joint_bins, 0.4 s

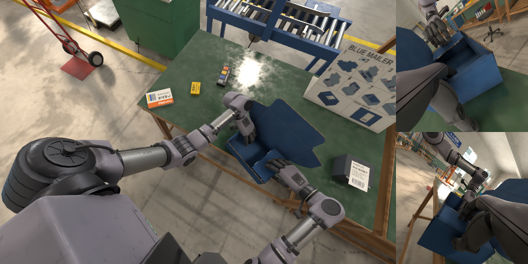R joints 15 7 93 68 -90 -69, 496 -122 897, 7 42 -91, 16 89 42, 46, tips 15 18 124, 23 77 125, 5 81 125, -14 80 121, -35 81 109. L joints 32 -7 64 33 -93 -85, 549 94 834, 1 -5 -100, 3 100 -5, 96, tips 15 9 123, 26 -106 124, 5 -106 125, -16 -106 122, -40 -102 103. Torso joints 510. Base. Camera 199 41 1597, 25 27 -93, 73 -68 0

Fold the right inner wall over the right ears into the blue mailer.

143 106 109 64 97 132 55 127 125 129 128 128 128 128 126 128 129 126 128 128 126 128 128 128 128 128 128 128 251 128 128 128 128 128 128 128 128 128 128 128 128 128 128 128 128 128 128 128
